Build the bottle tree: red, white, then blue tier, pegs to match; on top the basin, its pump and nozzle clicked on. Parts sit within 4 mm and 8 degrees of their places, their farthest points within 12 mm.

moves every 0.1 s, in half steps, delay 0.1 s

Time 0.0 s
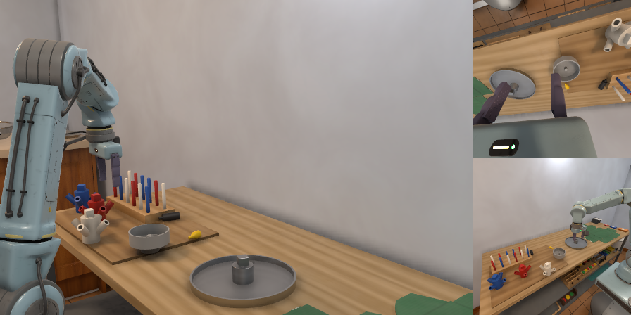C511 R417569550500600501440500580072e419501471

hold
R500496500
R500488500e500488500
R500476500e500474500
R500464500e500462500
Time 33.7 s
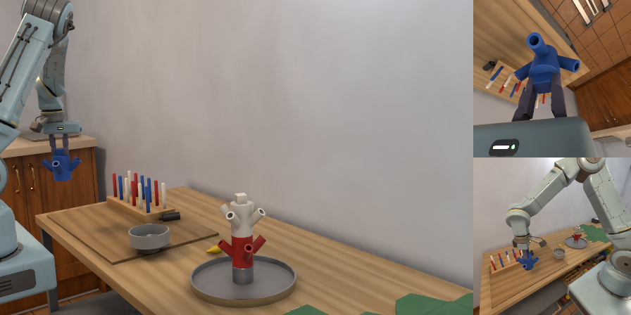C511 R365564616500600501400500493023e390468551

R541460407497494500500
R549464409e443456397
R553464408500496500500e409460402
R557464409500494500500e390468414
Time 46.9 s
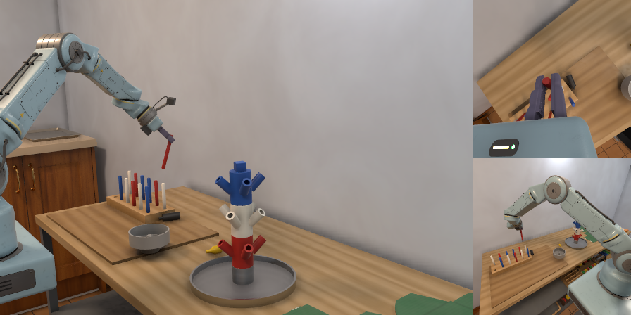C511 R449563653567574506516493402010e388492581

R594512418490516513500
R589514420490516513500
R589514417488516511500
R585514415488516511500
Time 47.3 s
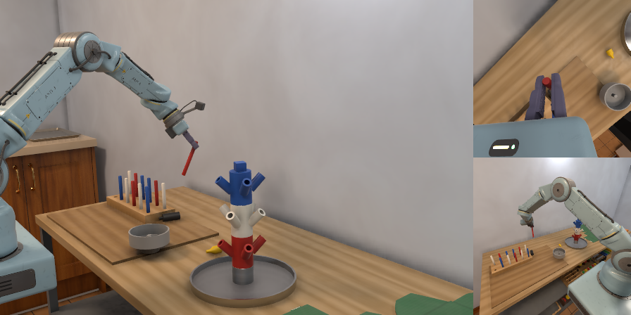C511 R470566635559580493506487401010e402492574

R587514411488516511500
R584514411488514511500
R582514410487516510500
R580514407489516508500
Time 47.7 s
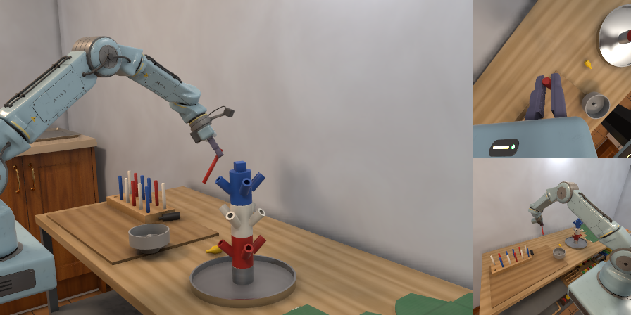C511 R489569615550584479496478403010e414496569

R578512405489516508500
R576512403489514508500
R573512402487514507500
R571510401487514507500
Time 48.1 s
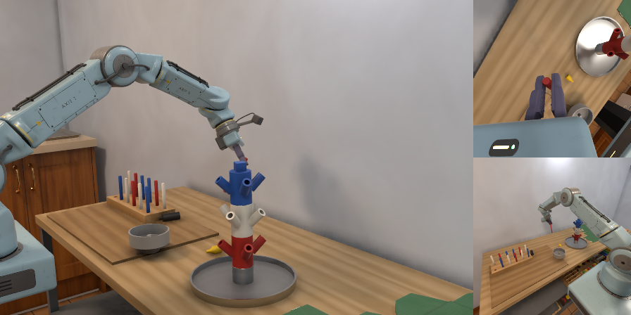C511 R507572594541584465486468406010e426502563

R570510400489512505500
R569510395490512504500
R564508394490512504500
R562508391490510504500
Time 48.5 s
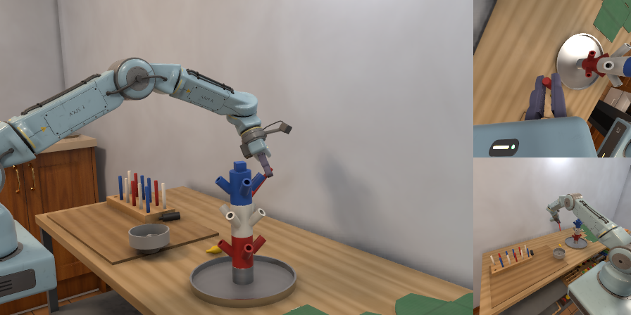C511 R522575572534582454478460411010e437510556

R556510391490508504500
R546510392491508503500
R535512400493508501500
R516516421494504503500
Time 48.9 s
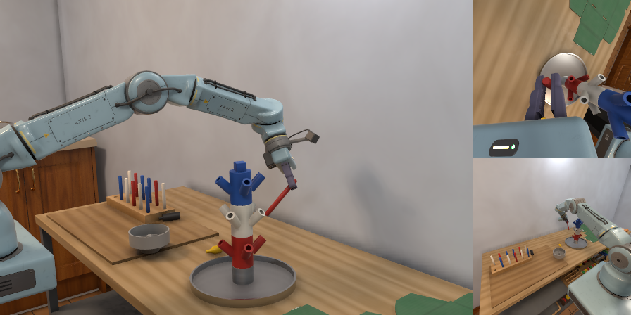C511 R534577547527580446473453416010e446517546

R498522443496502501500
R485524473
R480520488
R486512497
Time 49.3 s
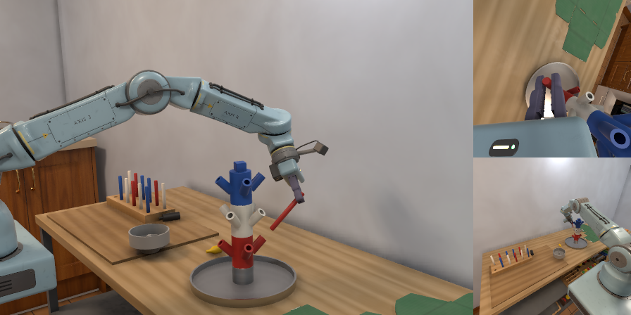C511 R535581534525578443472450418010e448516541

hold
hold
hold
hold
R494506497500502500500
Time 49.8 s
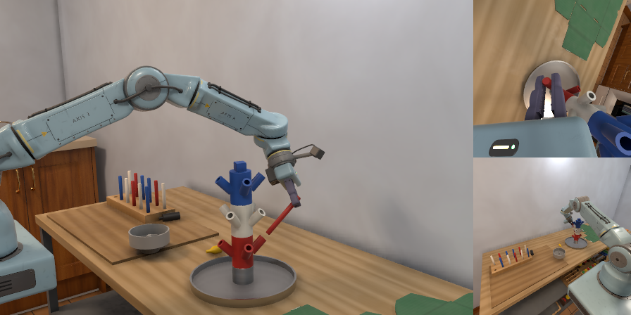C511 R533583534526578443472450418010e447514541

R487512493
R486514494
R487512495
R486514497
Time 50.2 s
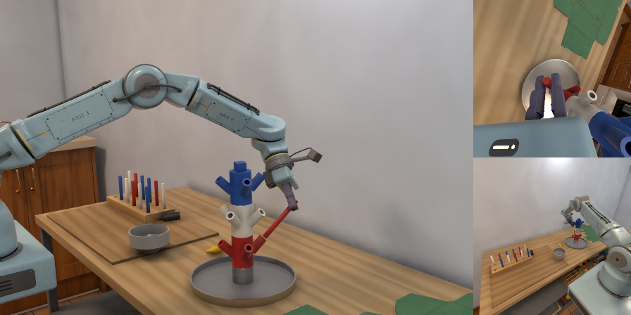C511 R531585533525578443471450418010e446513541

R483518494
R480524494
R477526494
R477526494
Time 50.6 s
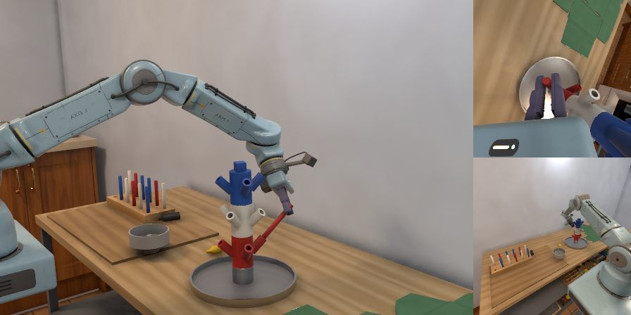C511 R528588532526578443471450418010e445511541

R479526492
R485520495500502503500
hold
hold
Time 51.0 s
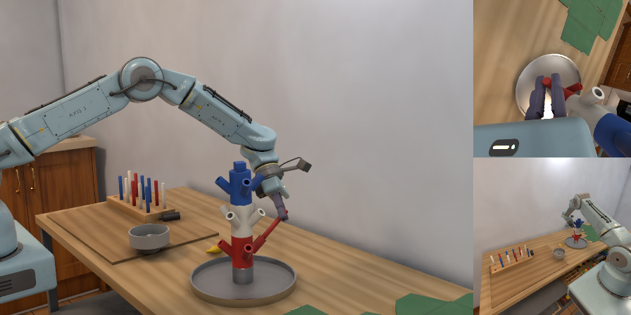C511 R526590531526578443471450418010e444509541

R494508497500500503500
R499502499500500500513
R500502500
hold
hold
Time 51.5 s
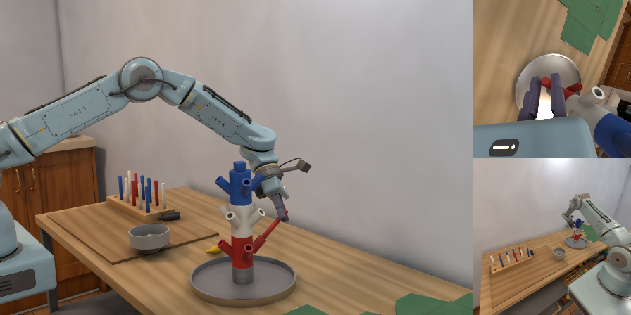C511 R525590531526578443470451418023e444509541

R500496503
R496486507
R490474513
R484460527
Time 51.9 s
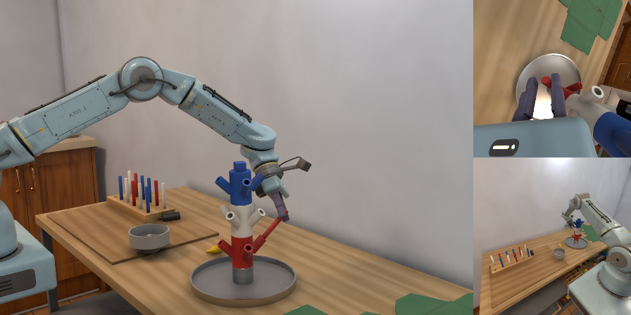C511 R525589532526578443471450418023e444508542

R477452542503502500500e477468505
R461454563507506499500
R445458578510508499500
R434468593513508499500
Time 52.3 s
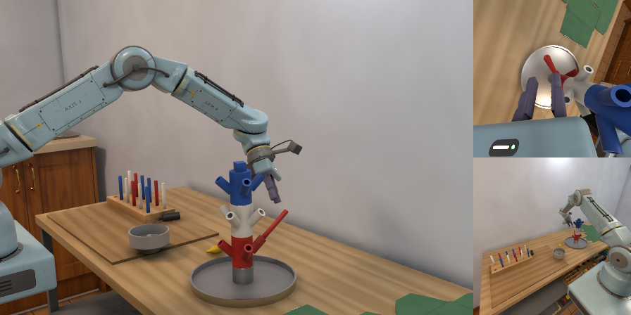C511 R520580541526579445469453418023e439502544

R430476595516510499500
R426484599516512499500
R426488599516514499500
R426494596517516500500
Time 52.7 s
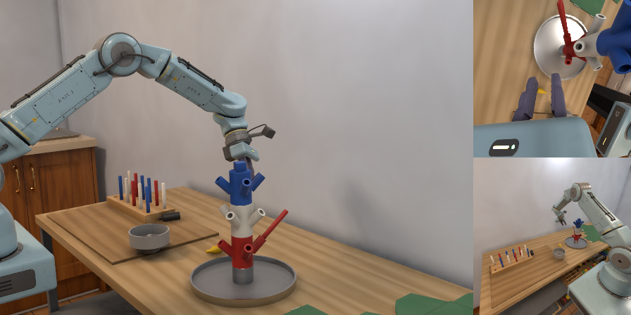C511 R504574562523585452462462415023e429494550

R426496593520516500500
R425500595520516500500
R426502596518516502500
R424504597518518502500
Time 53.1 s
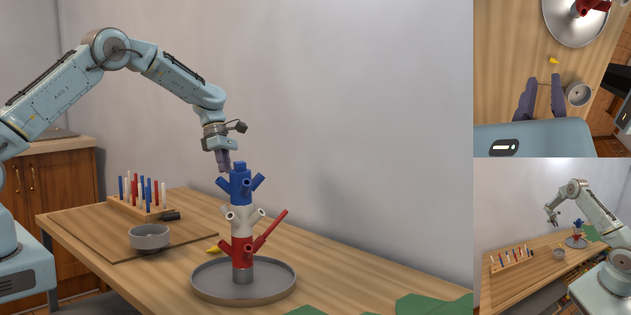C511 R488573583518591462452475416023e422491556

R423506599521518502500
R425506595520518503500
R426508593520518503500
R426512593517516503500
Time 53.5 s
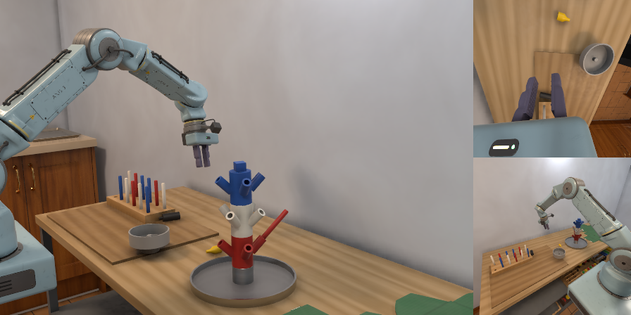C511 R471574605512596474441486420023e416491562

R425512595517516503500
R425514595517518503500
R423518596517516506500
R423522596515514505500
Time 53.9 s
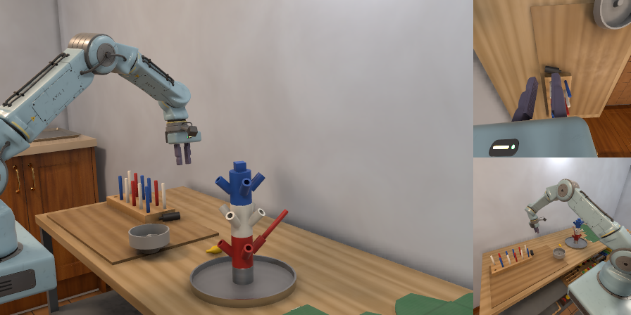C511 R454577626507599486431495428023e410494570

R425524595514514503500
R427528589513512505500
R432532585510510504500
R443540571507508504500
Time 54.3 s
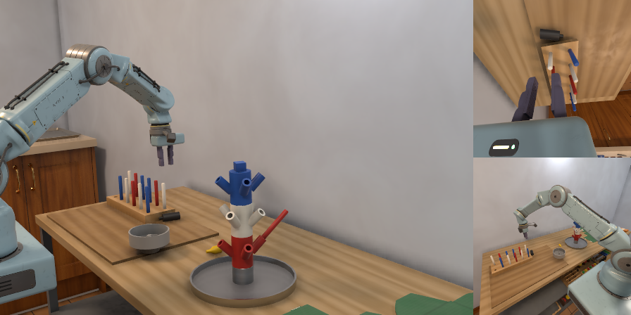C511 R437582647503600496424500435023e405501580

R461542549506506503500
R483538522
R494532508
R499520501
